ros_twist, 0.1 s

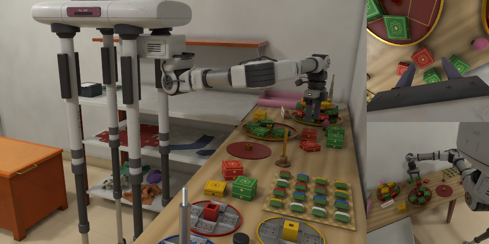R 765 165 95, 0 0 -100, 44 90 0, 67. Base. Camera 654 -1218 479, -29 91 -30, 95 31 1

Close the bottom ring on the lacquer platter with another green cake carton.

twist: {linear: {x: 0.136, y: -0.076, z: -0.005}, angular: {x: 0.01, y: 0.01, z: 0.68}}
gripper: {position: 0.067}
cmd_vel: {linear: {x: 0.000, y: 0.000}, angular: {z: 0.00}}
